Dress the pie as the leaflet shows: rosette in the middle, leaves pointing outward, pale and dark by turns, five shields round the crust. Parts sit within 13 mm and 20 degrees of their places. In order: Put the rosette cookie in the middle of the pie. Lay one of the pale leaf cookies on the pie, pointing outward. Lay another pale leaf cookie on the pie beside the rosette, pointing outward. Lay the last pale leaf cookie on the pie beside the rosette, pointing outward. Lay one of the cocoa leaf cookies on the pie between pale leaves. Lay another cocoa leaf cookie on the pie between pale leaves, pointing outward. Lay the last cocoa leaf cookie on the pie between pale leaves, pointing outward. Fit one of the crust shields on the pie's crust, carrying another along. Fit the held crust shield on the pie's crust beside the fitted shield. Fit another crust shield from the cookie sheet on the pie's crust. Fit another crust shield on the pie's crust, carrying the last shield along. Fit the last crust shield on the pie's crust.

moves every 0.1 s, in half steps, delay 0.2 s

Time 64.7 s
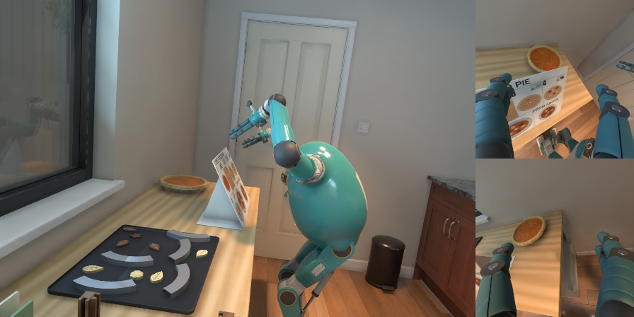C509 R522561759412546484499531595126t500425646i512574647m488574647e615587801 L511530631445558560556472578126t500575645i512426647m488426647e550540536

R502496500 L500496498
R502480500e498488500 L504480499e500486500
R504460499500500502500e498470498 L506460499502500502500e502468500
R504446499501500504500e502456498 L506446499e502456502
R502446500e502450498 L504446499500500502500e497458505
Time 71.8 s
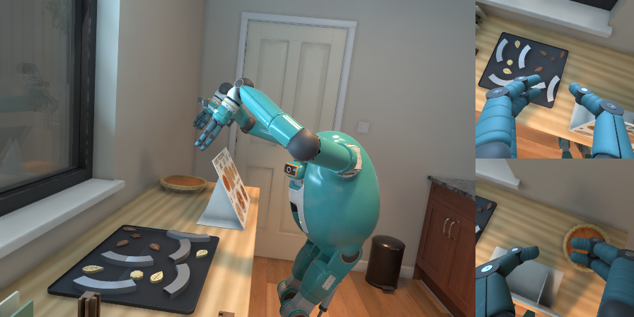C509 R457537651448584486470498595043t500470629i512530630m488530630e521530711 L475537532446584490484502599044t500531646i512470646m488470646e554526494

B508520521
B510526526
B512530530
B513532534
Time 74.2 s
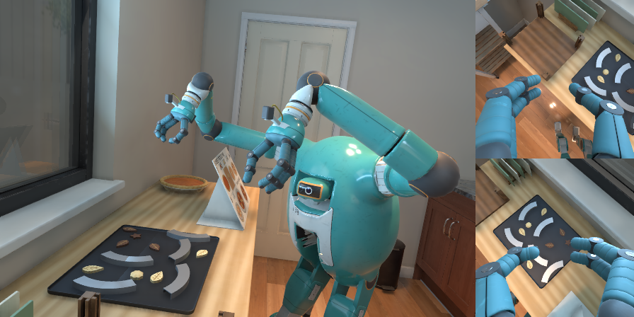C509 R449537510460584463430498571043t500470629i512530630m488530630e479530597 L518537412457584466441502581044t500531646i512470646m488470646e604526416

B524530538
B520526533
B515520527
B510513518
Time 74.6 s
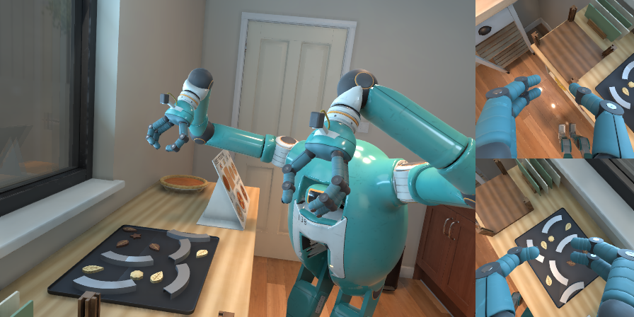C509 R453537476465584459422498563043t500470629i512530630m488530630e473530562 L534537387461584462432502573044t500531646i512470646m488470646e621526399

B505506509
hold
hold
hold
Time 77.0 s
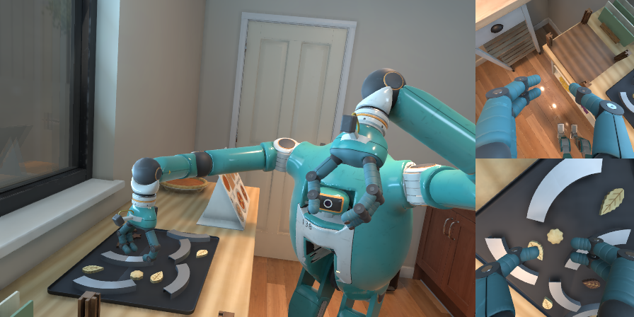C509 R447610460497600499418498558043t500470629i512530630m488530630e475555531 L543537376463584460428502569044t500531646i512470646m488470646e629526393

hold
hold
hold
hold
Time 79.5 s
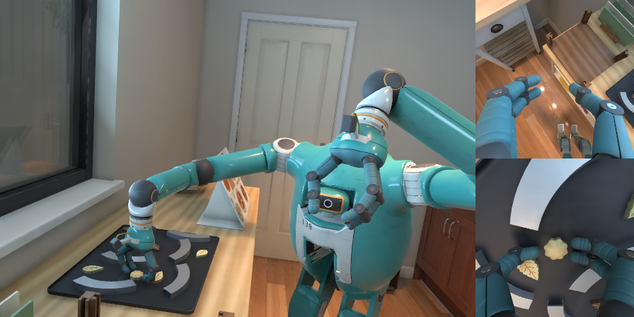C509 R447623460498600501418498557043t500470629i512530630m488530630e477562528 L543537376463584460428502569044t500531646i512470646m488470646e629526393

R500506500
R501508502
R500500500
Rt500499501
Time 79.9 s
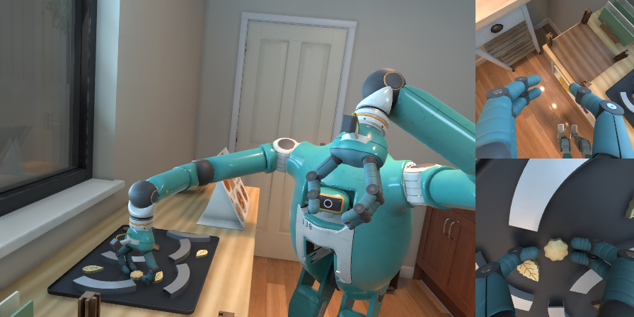C509 R447624460498600501419498558043t500470629i512530630m488530630e477562528 L543537376463584460428502569044t500531646i512470646m488470646e629526393

R500500500
hold
hold
hold
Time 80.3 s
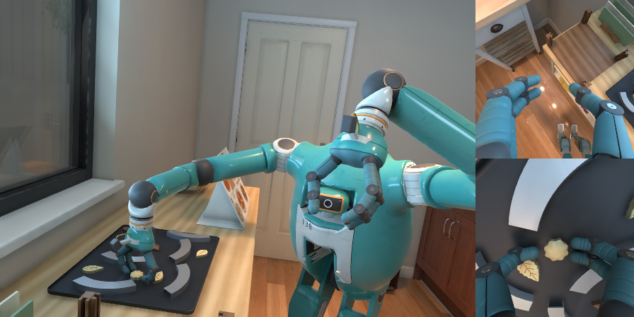C509 R447623460498600501419498558043t500470629i512530630m488530630e477562528 L543537376463584460428502569044t500531646i512470646m488470646e629526393

hold
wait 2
R501502502503498501500
Rt500499501
hold
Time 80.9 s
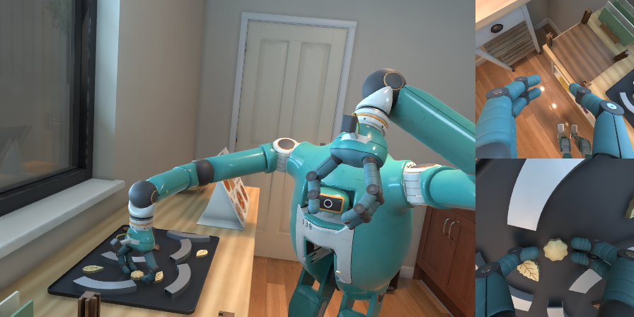C509 R447623460498600501419498558043t500470629i512530630m488530630e477562528 L543537376463584460428502569044t500531646i512470646m488470646e629526393

hold
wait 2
Rt500507500i500494500m500494500
Rt500512500i500488500m500488500
Ri500488500m500488500
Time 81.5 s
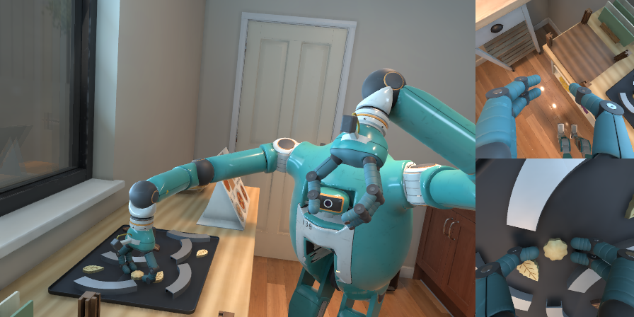C509 R447623461498600502418497557043t500469629i512530630m488530630e477562528 L543537376463584460428502569044t500531646i512470646m488470646e629526393

Rt500508500i500490500m500490500
Rt500495500i500501500m500501500
Rt500497499i500500499m500500499
Rt500499498i500499498m500499498
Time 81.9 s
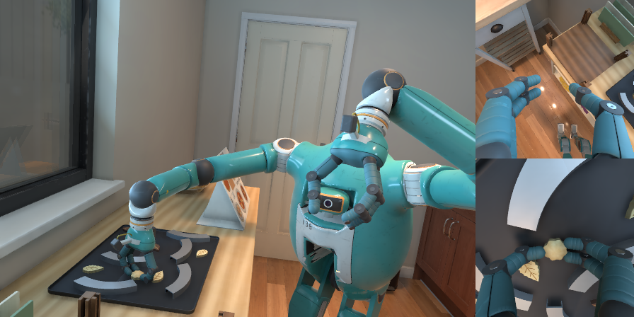C509 R447623461498600502418497557025t500478630i512520631m488520631e477562528 L543537376463584460428502569044t500531646i512470646m488470646e629526393

hold
R499496498t500504499i500496499m500496499
R500484500
R500470500498500501500
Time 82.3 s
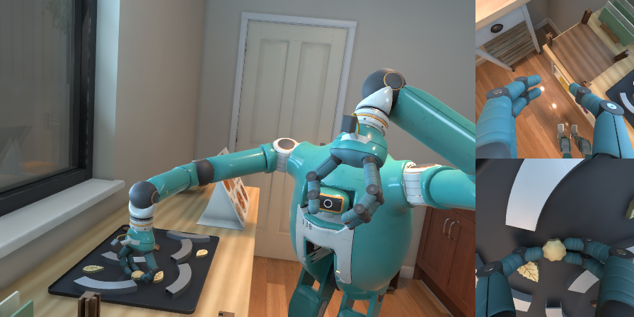C509 R447624461498600502418497557027t500476628i512520630m488520630e477562528 L543537376463584460428502569044t500531646i512470646m488470646e629526393

R500456500496502502500
R502442499493502505500
R503424501489504509500i500497499m500497499
R503410503485506511500
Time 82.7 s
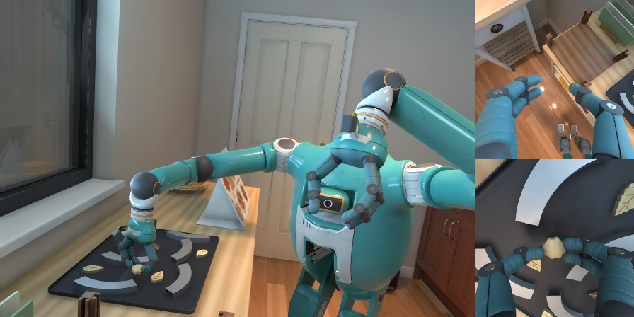C509 R447618461497600501419497558025t500477628i512519630m488519630e476559530 L543537376463584460428502569044t500531646i512470646m488470646e629526393

R503400503486506512500t500504499
R503398503484506513500i500497499m500497499
R505398502484506513500
R505400502484506513500
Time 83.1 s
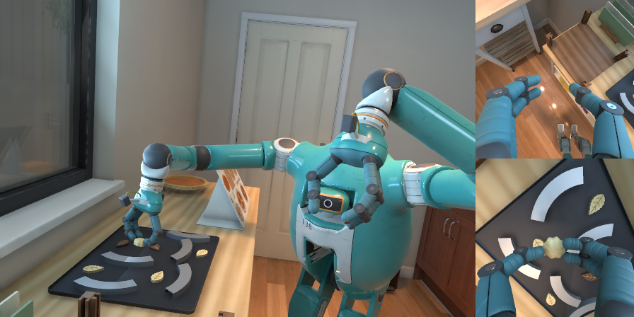C509 R447598461489599491421497561025t500477629i512519630m488519630e473551537 L543537376463584460428502569044t500531646i512470646m488470646e629526393

R505400502484506513500
R507400501486506512500
R509400501486504512500
R512398502483504511500
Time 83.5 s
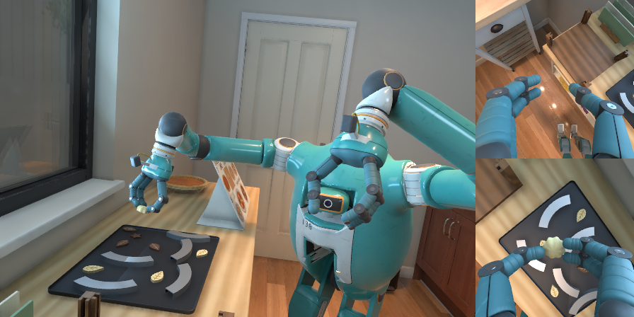C509 R448573461476595478425497566025t500477629i512519630m488519630e471543544 L543537376463584460428502569044t500531646i512470646m488470646e629526393

R514400503484506513500
R522406502484506513500e503470501
R535422501486506512500
R538444502489504509500
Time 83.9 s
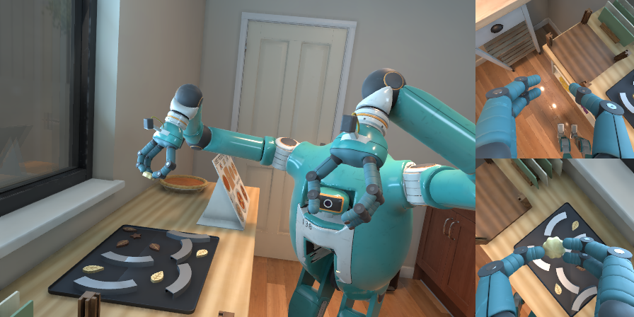C509 R451550461466588468428497569025t500477629i512519630m488519630e471534546 L543537376463584460428502569044t500531646i512470646m488470646e629526393

R522470500493502505500
R504494500
hold
hold
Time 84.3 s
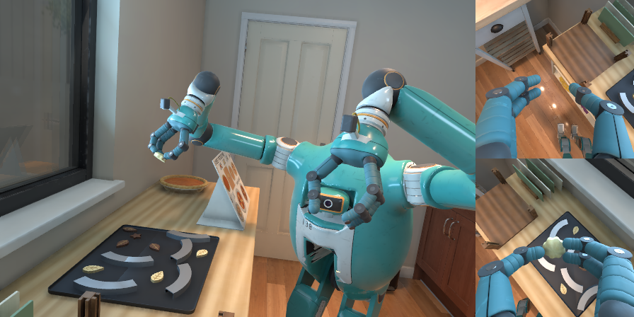C509 R457540461460584462430499571025t500477629i512519630m488519630e472530546 L543537376463584460428502569044t500531646i512470646m488470646e629526393

hold
hold
B497497496
B491490487
B483483477
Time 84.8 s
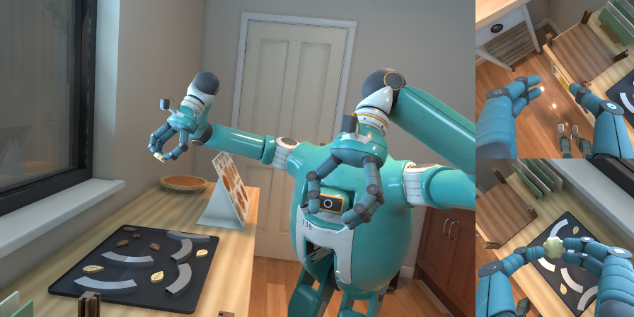C509 R457540461460584462430499571025t500477629i512519630m488519630e472530546 L543537376463584460428502569044t500531646i512470646m488470646e629526393

B476476469
B471472463
B469470460
B470471461
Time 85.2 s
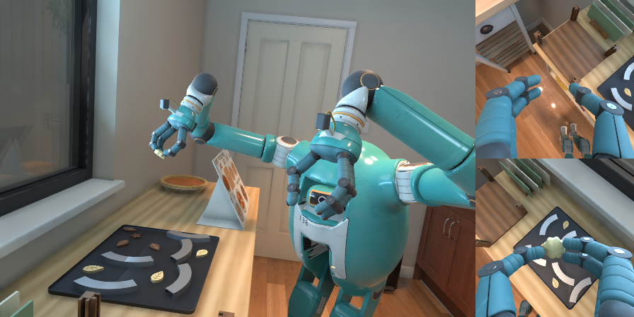C509 R453540479458584465434498575025t500477629i512519630m488519630e474530564 L534537389461584462432502574044t500531646i512470646m488470646e621526401

B473473464
B478478470
B484484478
B491491488
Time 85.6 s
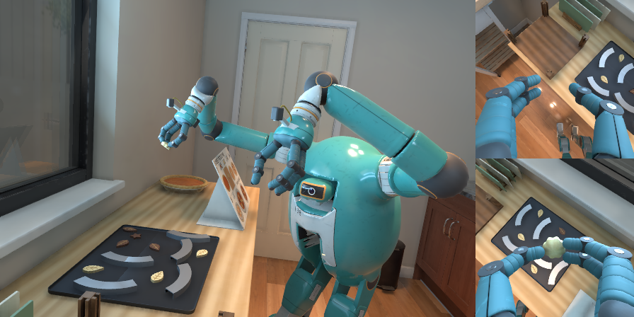C509 R450540517454584470444499583025t500477629i512519630m488519630e480530597 L519537417457584467442502581044t500531646i512470646m488470646e607526418

B497496495
B497494494
B493487486
B488480478
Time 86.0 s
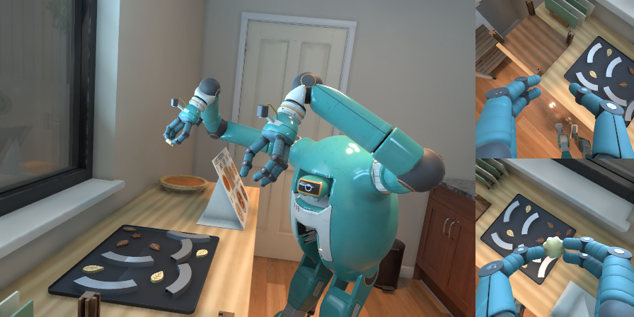C509 R450540531453584472447499585025t500477629i512519630m488519630e484530610 L515537428455584469445502584044t500531646i512470646m488470646e602526425

B483474472
B481470468
B480468466
B480468466
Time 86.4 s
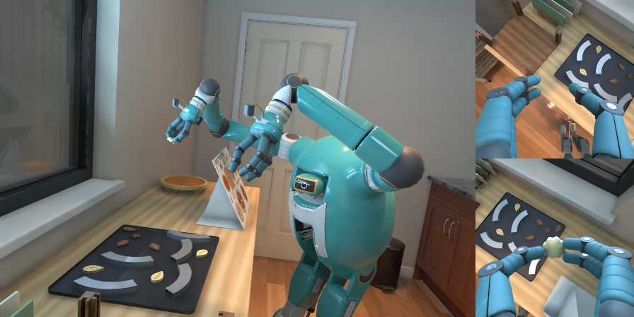C509 R448540549451584475453498588025t500477629i512519630m488519630e487530626 L506537442453584472451502587044t500531646i512470646m488470646e594526434

B481469467
B483473470
B486478476
B490484483
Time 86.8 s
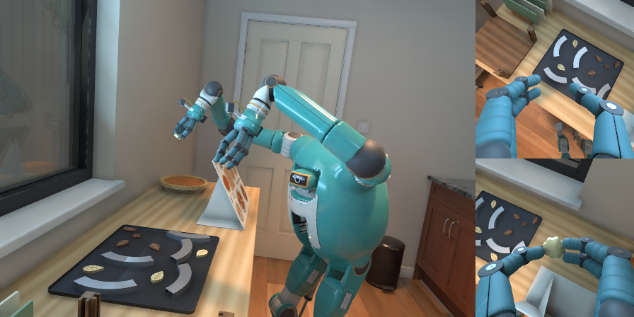C509 R448540582449584480462499593025t500477629i512519630m488519630e495530655 L495537470451584477460502592044t500531646i512470646m488470646e581526453

B494491490
hold
hold
hold
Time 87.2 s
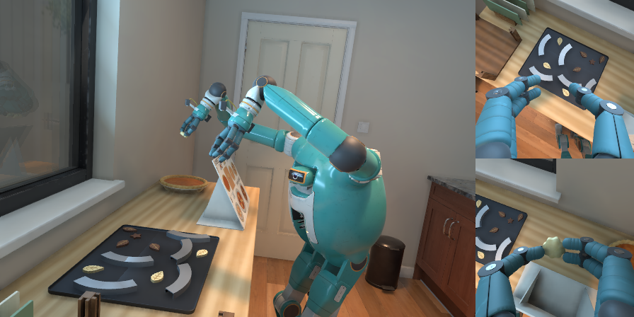C509 R450540599448584483467499594025t500477629i512519630m488519630e501530670 L491537485450584479465502594044t500531646i512470646m488470646e576526463

hold
hold
hold
hold
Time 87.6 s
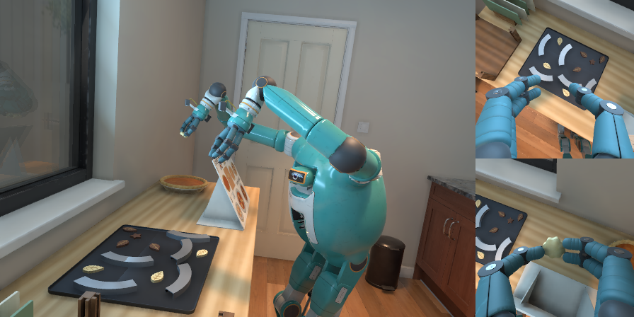C509 R450540599448584483467498595025t500477629i512519630m488519630e501530669 L491537484449584480465502594044t500531646i512470646m488470646e576526463

hold
R496502540500508494500
R492504581499516489500
R490508601498520487500
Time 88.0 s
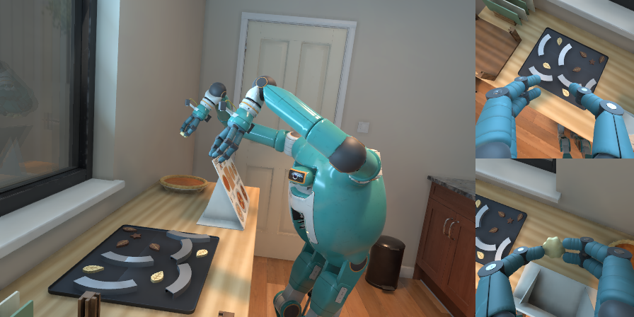C509 R450540599448584483468499595025t500477629i512519630m488519630e501530669 L491537485449584480465502594044t500531646i512470646m488470646e576526463

R492514605499520486500e533492562
R492522605499522483500e537486560
R490524604498522485500e537490555
R490530604499520486500
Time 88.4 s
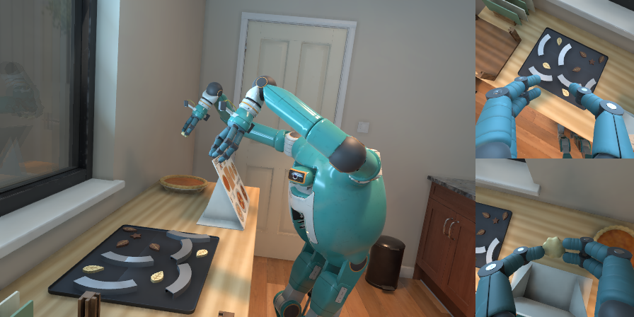C509 R449542620454588489481502598025t500477629i512519630m488519630e507529681 L491537485449584480465502594044t500531646i512470646m488470646e576526463

R491534602499520486500
R491540600499522486500
R490544595499522486500
R489550593501522484500
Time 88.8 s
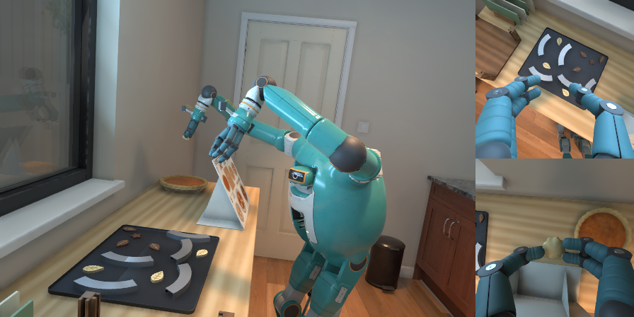C509 R447549643463593495497504600025t500477629i512519630m488519630e515528693 L491537485449584480465502594044t500531646i512470646m488470646e576526463

R491556591501522484500
R491562588498520485500
R492568584499520486500
R491576576499522486500
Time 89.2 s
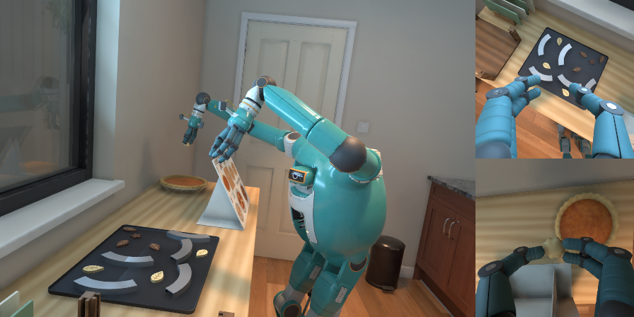C509 R445558661473596499513504599025t500477629i512519630m488519630e520530699 L491537485449584480465502594044t500531646i512470646m488470646e576526463

R492582566499522486500
R493590558499520486500
R494594551499520486500
R495598539499522486500
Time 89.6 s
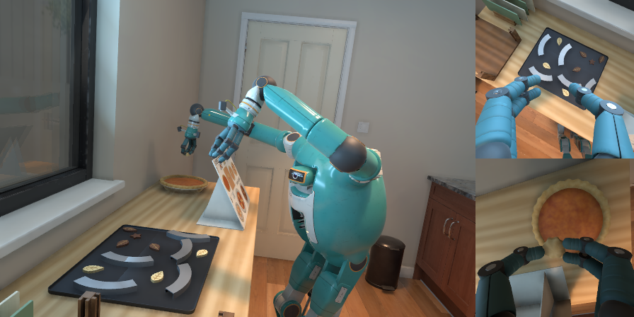C509 R443577681486599502531503595025t500477629i512519630m488519630e522534702 L491537485449584480465502594044t500531646i512470646m488470646e576526463

R496600526499520486500
R497590516501518487500
R496572507501514490500
R499540501501508496500
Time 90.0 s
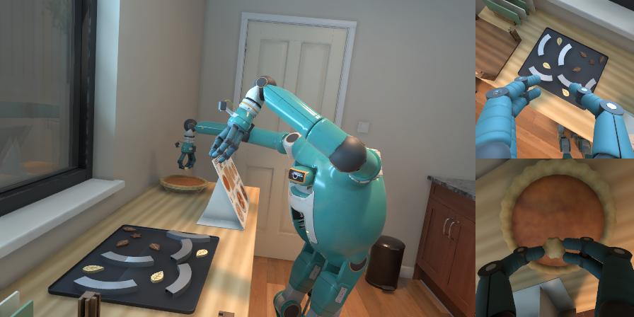C509 R443598690497600502546500589025t500477629i512519630m488519630e518542699 L491537485449584480465502594044t500531646i512470646m488470646e576526463

hold
R501500501
R500500500
R500502500
